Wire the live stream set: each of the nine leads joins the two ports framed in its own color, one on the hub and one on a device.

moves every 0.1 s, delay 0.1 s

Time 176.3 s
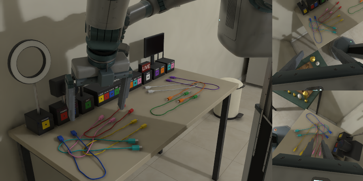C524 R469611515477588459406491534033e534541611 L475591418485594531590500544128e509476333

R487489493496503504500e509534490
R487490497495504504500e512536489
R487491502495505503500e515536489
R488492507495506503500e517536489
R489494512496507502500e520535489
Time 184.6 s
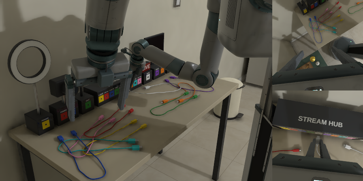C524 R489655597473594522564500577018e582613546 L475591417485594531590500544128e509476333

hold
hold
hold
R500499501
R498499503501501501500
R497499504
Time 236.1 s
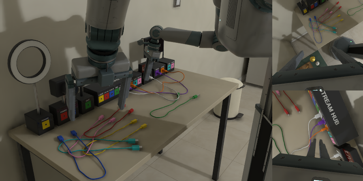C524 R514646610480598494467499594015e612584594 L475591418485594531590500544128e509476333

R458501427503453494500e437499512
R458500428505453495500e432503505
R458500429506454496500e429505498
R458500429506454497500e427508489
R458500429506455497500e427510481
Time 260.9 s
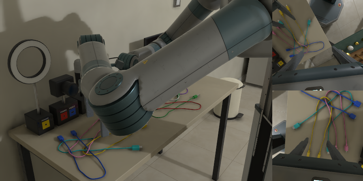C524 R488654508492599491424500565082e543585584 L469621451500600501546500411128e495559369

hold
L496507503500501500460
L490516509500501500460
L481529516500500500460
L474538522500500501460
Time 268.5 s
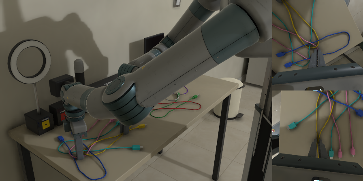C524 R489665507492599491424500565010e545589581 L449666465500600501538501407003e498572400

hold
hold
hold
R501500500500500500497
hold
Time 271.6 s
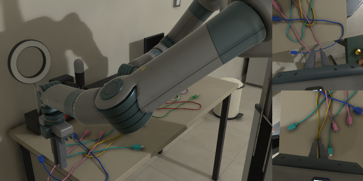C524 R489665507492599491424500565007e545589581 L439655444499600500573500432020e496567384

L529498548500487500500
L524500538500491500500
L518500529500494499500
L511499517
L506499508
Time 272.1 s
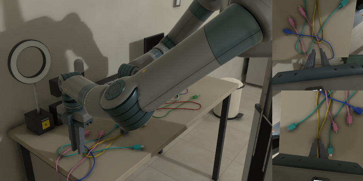C524 R489665507492599491424500565007e545589581 L449655462500600499583500444020e498571393

hold
hold
hold
hold
hold
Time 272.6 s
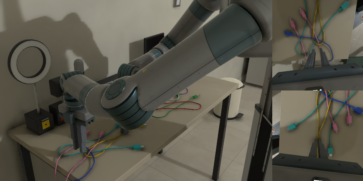C524 R489665507492599491424500565007e545589581 L450655463500600499583500445020e498572395

hold
hold
hold
hold
hold
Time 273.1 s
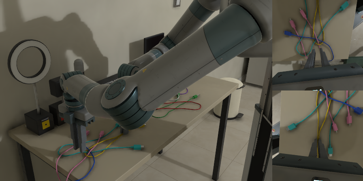C524 R489665507492599491424500565007e545589581 L450655463500600499583500445020e498572395

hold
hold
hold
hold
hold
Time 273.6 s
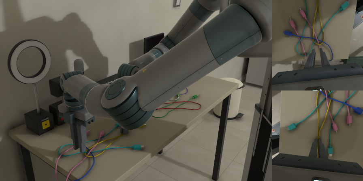C524 R489665507492599491424500565007e545589581 L450655463500600499583500445020e498572395

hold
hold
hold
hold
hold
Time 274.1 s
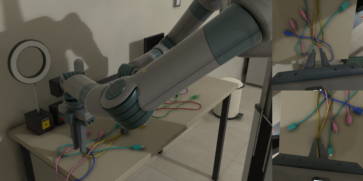C524 R489665507492599491424500565007e545589581 L450655463500600499583500445020e498572395

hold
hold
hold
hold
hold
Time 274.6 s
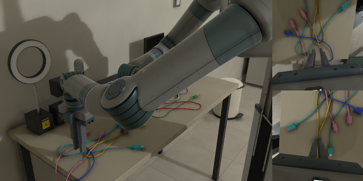C524 R489665507492599491424500565007e545589581 L450655463500600499583500445020e498572395

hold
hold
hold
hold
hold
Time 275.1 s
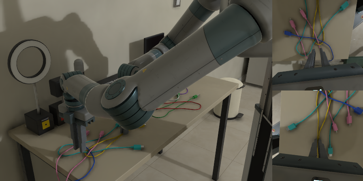C524 R489665507492599491424500565007e545589581 L450655463500600499583500445020e498572395

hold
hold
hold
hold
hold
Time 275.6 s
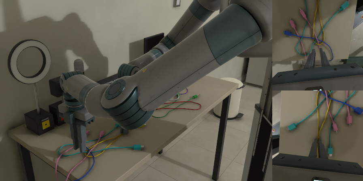C524 R489665507492599491424500565007e545589581 L450655463500600499583500445020e498572395

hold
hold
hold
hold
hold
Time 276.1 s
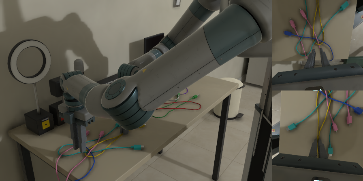C524 R489665507492599491424500565007e545589581 L450655463500600499583500445020e498572395

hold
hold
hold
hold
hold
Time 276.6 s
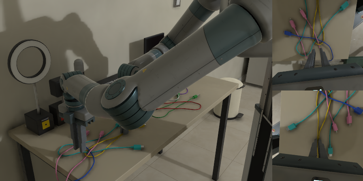C524 R489665507492599491424500565007e545589581 L450655463500600499583500445020e498572395

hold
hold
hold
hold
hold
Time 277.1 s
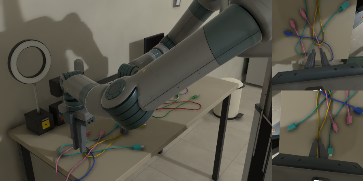C524 R489665507492599491424500565007e545589581 L450655463500600499583500445020e498572395

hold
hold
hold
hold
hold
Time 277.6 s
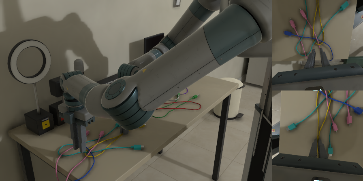C524 R489665507492599491424500565007e545589581 L450655463500600499583500445020e498572395

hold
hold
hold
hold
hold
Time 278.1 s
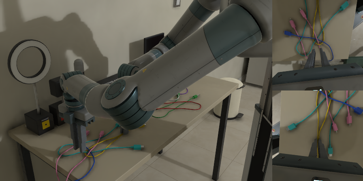C524 R489665507492599491424500565007e545589581 L450655463500600499583500445020e498572395

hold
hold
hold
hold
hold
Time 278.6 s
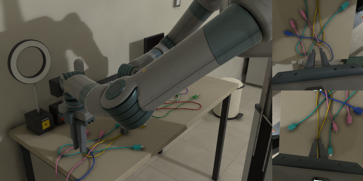C524 R489665507492599491424500565007e545589581 L450655463500600499583500445020e498572395

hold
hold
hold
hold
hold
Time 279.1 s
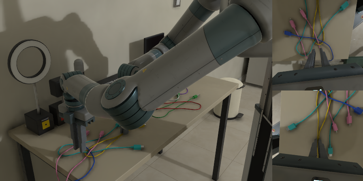C524 R489665507492599491424500565007e545589581 L450655463500600499583500445020e498572395

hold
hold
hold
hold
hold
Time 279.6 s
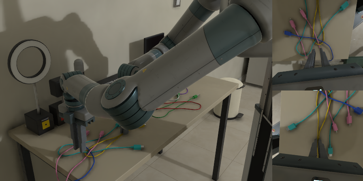C524 R489665507492599491424500565007e545589581 L450655463500600499583500445020e498572395

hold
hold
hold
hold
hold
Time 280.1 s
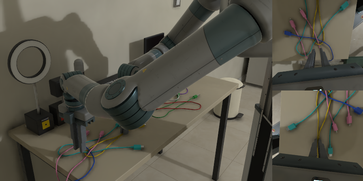C524 R489665507492599491424500565007e545589581 L450655463500600499583500445020e498572395

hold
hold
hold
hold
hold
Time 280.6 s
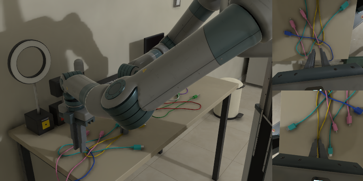C524 R489665507492599491424500565007e545589581 L450655463500600499583500445020e498572395

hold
L502506495501497501500
L504512491501493501500
L505520488501492501500
L505522489501493500500
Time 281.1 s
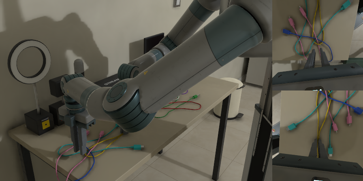C524 R489665507492599490424500565007e545589581 L450657462500600500585500447020e499573394

L503521492500495500500
L502518495
L501512499
L501507499
L501503500
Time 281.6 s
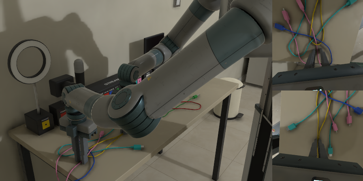C524 R489665507492599491424500565007e545589581 L451665459500600500588500453020e502577394

hold
hold
L501500500501500500497
hold
L501499500500500500497
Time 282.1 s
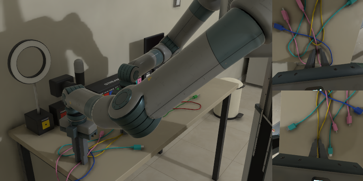C524 R489665507492599491424500565007e545589581 L451666459500600500588500453018e502577394

hold
L500499500500500501497
hold
L501500499500500500497
hold
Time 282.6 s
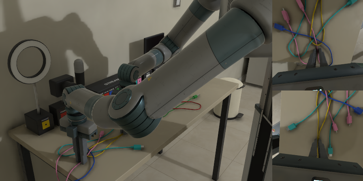C524 R489665507492599491424500565007e545589581 L451666460499600500588501453009e502577394

L501500499500500500497
hold
L500499499501500500497
hold
L500499499500500500500
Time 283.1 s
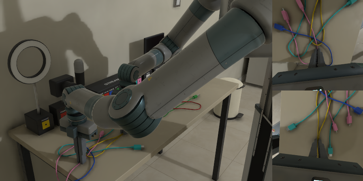C524 R489665507492599491424500565007e545589581 L451666460500600501588500453003e502577394

L501500499500500501506
hold
L501500499500500500506
hold
hold
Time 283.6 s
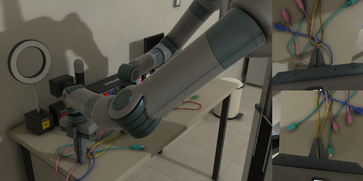C524 R489665507492599491424500565007e545589581 L451666460499600501588501453003e502577394

hold
hold
R500495499 L501498499
R500491498 L501496499
R498484497 L501495499
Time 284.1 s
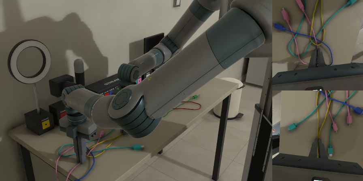C524 R489665507492599491424500565007e545589581 L451666460500600500588500453003e502577394

R498478497 L501493500
R497472497 L501494500
R498468499 L501494500
R498466501 L501494499
R499465504 L501494499
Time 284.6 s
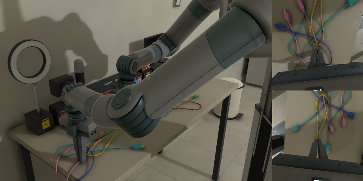C524 R488655507492599491424500565007e543587582 L451664460500600500588500453003e502576393

R502467509 L501495499
R505469514
R510474520
R514478523 L501498499
R517483525
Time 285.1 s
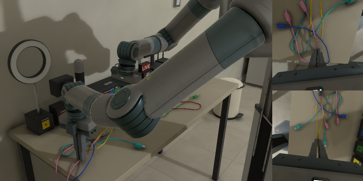C524 R489642512492599491424500565007e542581587 L451663460500600500588500453003e501576393

R518487525
R516490523
R515493520
R512495515
R509496511
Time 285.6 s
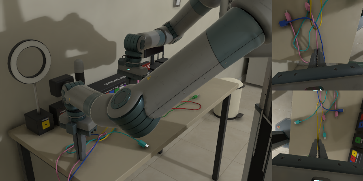C524 R495638521492599490424500565007e548575598 L451662460500600501588500453003e501576393

R506497506
hold
hold
hold
hold
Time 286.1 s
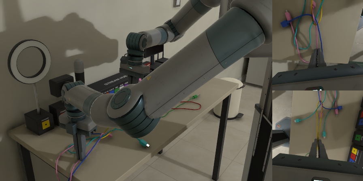C524 R497637524492599490424500565007e550573600 L451662460500600501588500453003e501576392

hold
hold
hold
hold
hold
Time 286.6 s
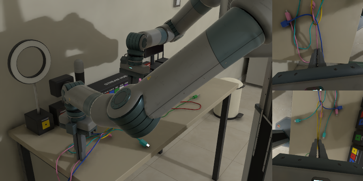C524 R497637524492599490424500565007e551573600 L451662460500600501588500453003e501576392

R501499500
R503499502
R504499504
R506499505
R506499505
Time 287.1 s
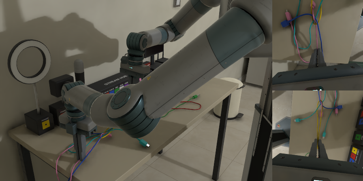C524 R498637525492599490424500565007e551573601 L451662460500600501588500453003e501576392

R506499505
R506499506
R506499506
R506499506
R506499505
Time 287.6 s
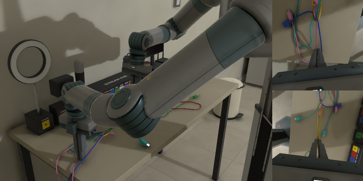C524 R500638527492599490424500565007e553571603 L451662460500600501588500453003e501576392

R506499505
R506499505
R506499506
R506499506
R507499506
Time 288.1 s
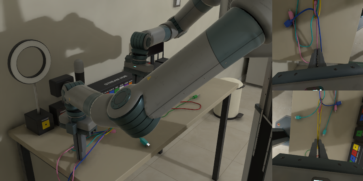C524 R502638529492599490424500565007e556569605 L451662460500600501588500453003e501576393

R507499506
R507499506
R507499507
R507499507
R507499507
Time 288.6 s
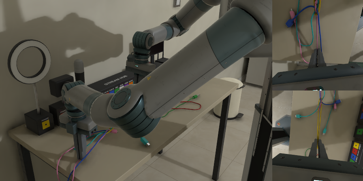C524 R504638532492599490424500565007e558568607 L452662460500600501588500453003e501576393

R507499507
R507499507
R507499507
R508499507
R508499508
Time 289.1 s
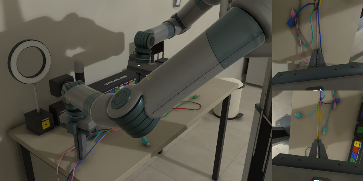C524 R505638534491599489424500565007e560566609 L452662461501600502588500453003e501576393

R508499508
R508499509
R508499508
R508499508
R507499506
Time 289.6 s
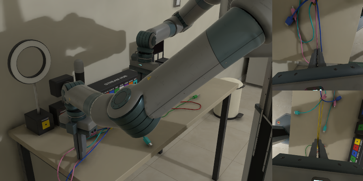C524 R508638536492599490424500565006e563563611 L452662460500600501588500453003e501576393

R507499506
hold
R504499504
hold
hold
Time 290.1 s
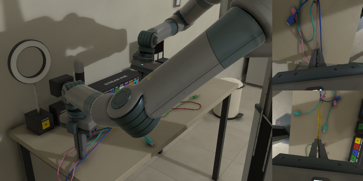C524 R509638538491599489424500565006e564562613 L452662461501600502588500453003e501576393

hold
hold
hold
hold
hold
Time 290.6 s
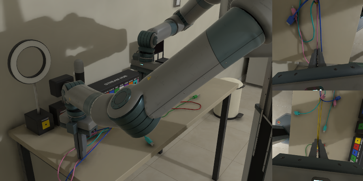C524 R509639538491599489424500565006e564562613 L452662461501600502588500453003e501576393

hold
hold
hold
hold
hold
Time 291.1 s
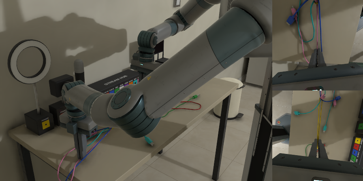C524 R509639538491599489424500565006e564562613 L452662461501600502588500453003e501576393

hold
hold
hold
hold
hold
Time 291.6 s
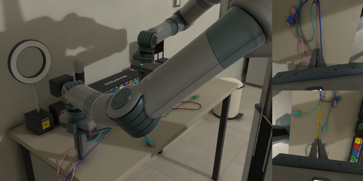C524 R509639538491599489424500565006e564562613 L452662461501600502588500453003e501576393

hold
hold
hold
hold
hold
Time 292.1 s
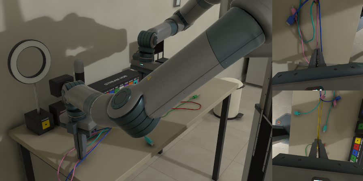C524 R509639538491599489424500565006e564562613 L452662461501600502588500453003e501576393

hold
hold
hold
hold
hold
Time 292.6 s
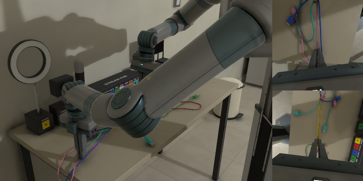C524 R509639538491599489424500565006e564562613 L452662461501600502588500453003e501576393

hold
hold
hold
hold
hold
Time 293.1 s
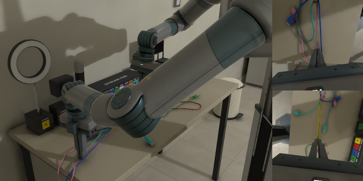C524 R509639538491599489424500565006e564562613 L452662461501600502588500453003e501576393

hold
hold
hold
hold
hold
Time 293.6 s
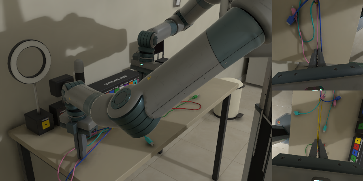C524 R509639538491599489424500565006e564562613 L452662461501600502588500453003e501576393

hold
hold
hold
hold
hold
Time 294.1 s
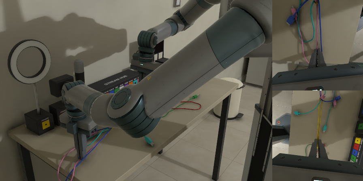C524 R509639538491599489424500565006e564562613 L452662461501600502588500453003e501576393

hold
R505502499
R507506495501501500500
R511512492
R515517490501503499500
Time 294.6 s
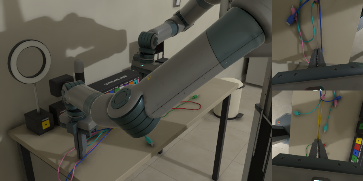C524 R509640537491599490424500565006e564563612 L452662460500600501588500453003e501576393

R519522487501503499500
R522526485501504499500
R523528484501504499500
R523528484501504499500
R521525485501504499500
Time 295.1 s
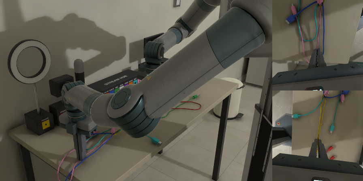C524 R517650531492599491427500569006e567570608 L451662460500600501588500453003e501576393

R518522487501503500500
R514517490501503500500
R511513492
R508507495
hold
